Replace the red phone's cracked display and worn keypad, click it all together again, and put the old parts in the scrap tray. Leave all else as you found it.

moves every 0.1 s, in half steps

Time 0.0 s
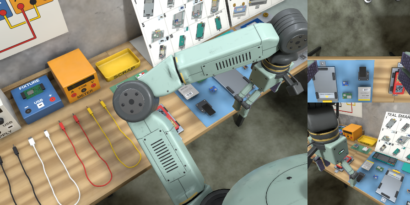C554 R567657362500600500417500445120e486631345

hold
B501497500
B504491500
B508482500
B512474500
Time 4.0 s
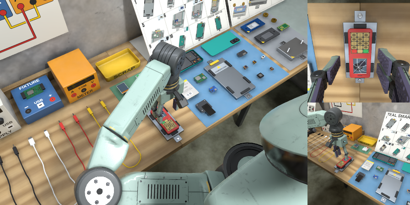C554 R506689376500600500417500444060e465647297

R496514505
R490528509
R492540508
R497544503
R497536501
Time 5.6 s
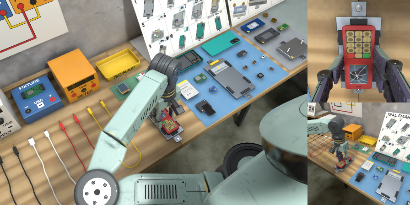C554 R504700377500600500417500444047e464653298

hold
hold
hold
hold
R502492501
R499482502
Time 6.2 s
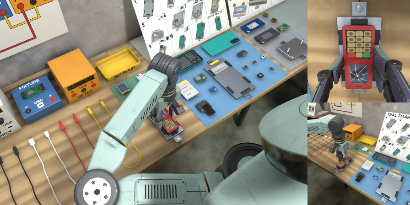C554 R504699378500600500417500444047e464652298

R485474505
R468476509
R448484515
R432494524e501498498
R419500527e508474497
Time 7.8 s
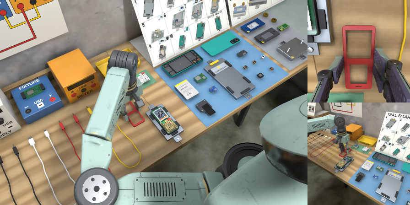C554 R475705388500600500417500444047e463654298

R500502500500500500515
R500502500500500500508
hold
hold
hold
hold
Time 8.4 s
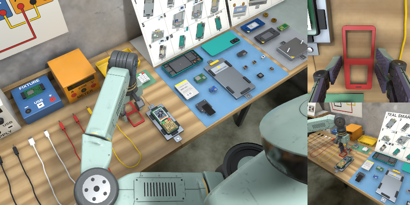C554 R475706387500600500417500444055e463654298

R500486500
R503470499
R517454496
R533448494
R561462489
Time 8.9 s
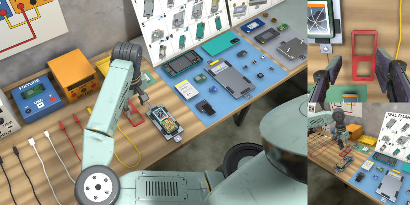C554 R480695386500600501417500444055e464650298

R587484484
R591498484
R580502484
R555506488
R533508494
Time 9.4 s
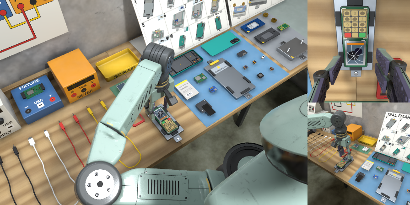C554 R499695382499600500417500444055e465646299

R516506498
hold
hold
R500500500
R500502500500500500487
R500512500
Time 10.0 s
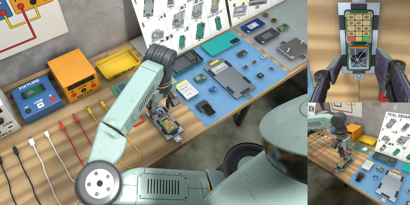C554 R501696382500600500417500444053e465646300

R500520500
R500522500
R500518500
R500510500
hold
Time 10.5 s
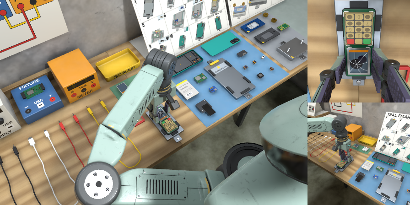C554 R501700382500600500417500444042e464648300

hold
R500500500498500499490
R500500500498500499490e502492501
R500502500500500500490
R500502500500500500490
R500502500500500500500
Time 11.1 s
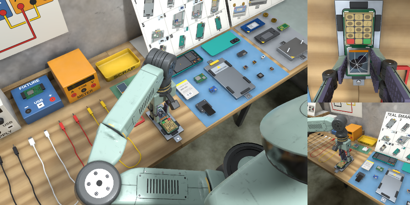C554 R501700382500600500417500444037e465647300

hold
hold
hold
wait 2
R500494500
R501486503
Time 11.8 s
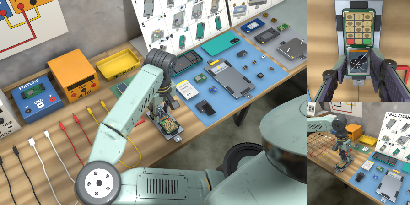C554 R501700382500600500417500444037e465647300

R501478513
R501476529
R501484546
R503492562
R503498575
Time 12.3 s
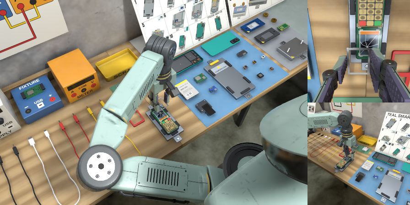C554 R501695392500600499417500444037e465644310

R501504581
R501516572
R503528555
R502536531
R500540511
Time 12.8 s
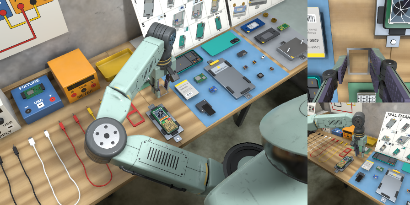C554 R502701409500600499417500444037e467646326

R499532502
R500522500
R501512498
hold
hold
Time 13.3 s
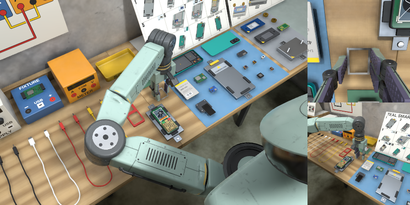C554 R502706409500600500417500444037e466649326

R500502500498500499514
R500502500498500499506
hold
hold
hold
hold
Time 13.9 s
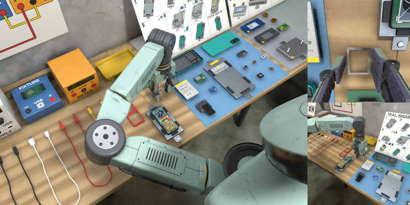C554 R502706409500600499417500444043e466649326

R498488499500500500500
R499474497502500501500
R499456487
R498446469502500501500
R497460440504500502500
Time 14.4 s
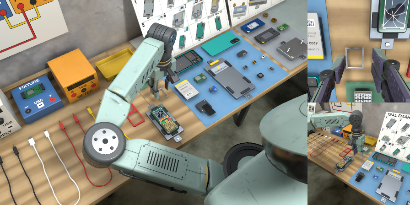C554 R502696404499600501417500444043e466645322

R494482415503500503500
R495496413
R497502423502500501500e501502420
R497508445
R498510469
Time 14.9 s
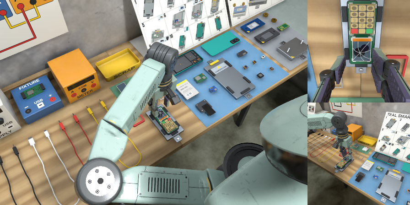C554 R500695384497600504417500444043e465645301

R499508487
R500502496
hold
hold
R500510500
R500520500
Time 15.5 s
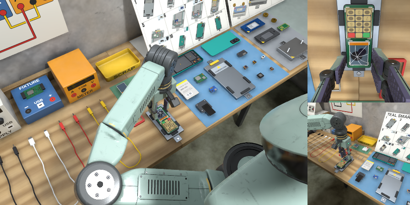C554 R500697383498600503417500444043e465646299

R500520500
R500516500
hold
hold
R500500500
hold
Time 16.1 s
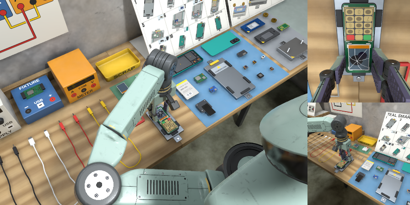C554 R500700383498600503417500444043e465647299

R500500500500500500485
hold
hold
hold
hold
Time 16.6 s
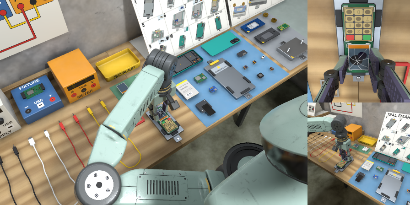C554 R500700383498600503417500444033e465647299

hold
hold
hold
R500490500
R498476504
R486468518
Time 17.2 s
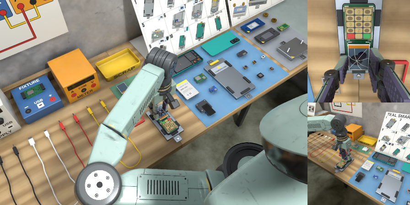C554 R500698384498600504417500444033e465646299

R470468535
R453480556498500499500
R440492571
R435498579
R435502579499500502500
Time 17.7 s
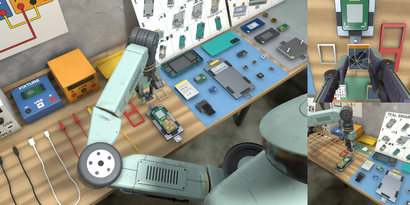C554 R487693399499600502417500444033e465646312

R434502581
R434502581500500500500
R435500579
R435500577
R435502579501500503500
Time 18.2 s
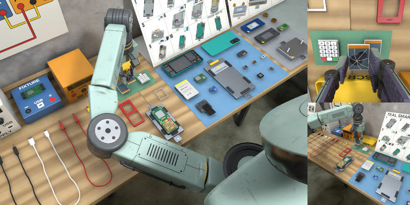C554 R469693421500600501417501444033e468648332

R435502577
R440502572501500503500
R445504564
R463510543501500503500
R478512526
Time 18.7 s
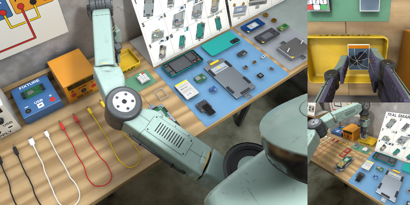C554 R455694438501600500417500444033e476650353

R491510511
hold
hold
hold
R497510501
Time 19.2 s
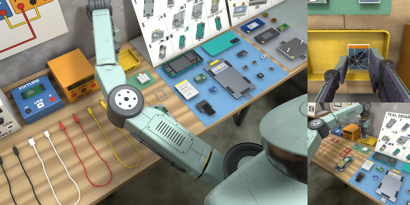C554 R453695440499600501417500444033e476651354

R496524500
R496534500
R498536499
R498530499
R498518499
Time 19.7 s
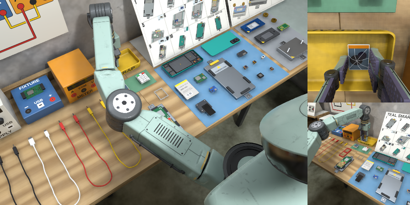C554 R452703440499600500417500444033e475655353

R500508500
hold
hold
R502500501500500500515
R502500501500500500507
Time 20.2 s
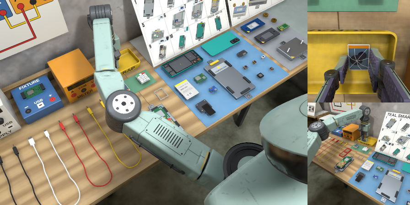C554 R453704440499600501417500444034e475655353

R500500500
hold
hold
hold
R500486500
R502470496
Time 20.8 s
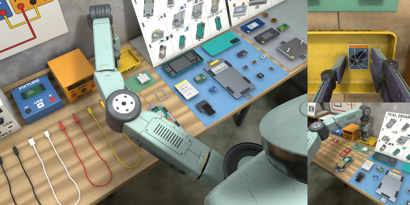C554 R452703440500600501417500444040e475655353

R510454482502500501500
R517448464
R530464439502500501500
R543486418502500501500
R542500415502500501500
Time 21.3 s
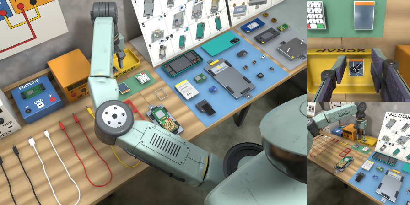C554 R459694428498600503417500444040e469649338

R538506425502500501500
R525514450
R513518475e494500472
R506514492
hold
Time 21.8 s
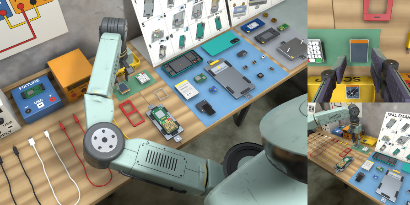C554 R465696416497600504417499444040e465648324

hold
hold
R498514499
R498528499
R498530499
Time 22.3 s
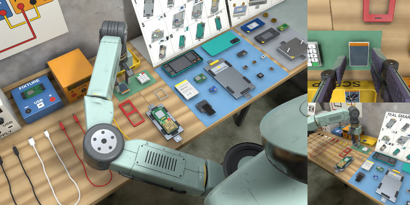C554 R465700416497600503417500444040e465650324

R500522500
R500512500
hold
hold
R500500500500500500488
hold
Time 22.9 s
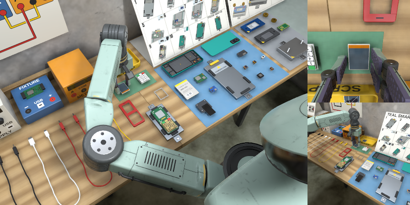C554 R465703416497600503417500444038e465651324

hold
hold
hold
hold
hold
hold
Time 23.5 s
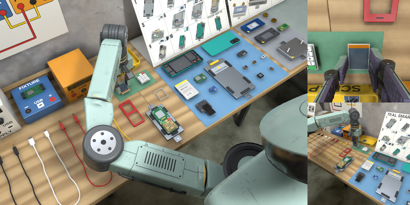C554 R465703416497600503417500444033e465652324

R500488500
R502474496
R517466485
R534466471
R553478451
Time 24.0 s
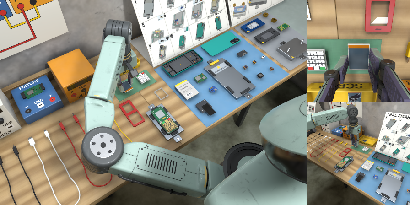C554 R470695411497600504417500444033e465648321

R570490436
R576498432
R579500431
R577500430
R573502433
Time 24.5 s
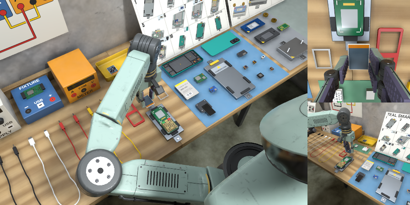C554 R488695394496600504417499444033e465645306

R565504443
R551508454
R531516472
R514518488
R506512496
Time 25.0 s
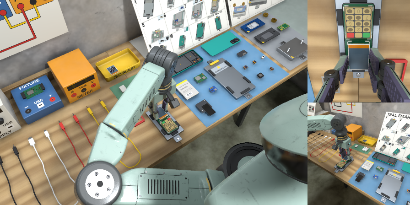C554 R500698383497600503417500444033e465646299

hold
hold
hold
R499504502
R499508502
R500508500
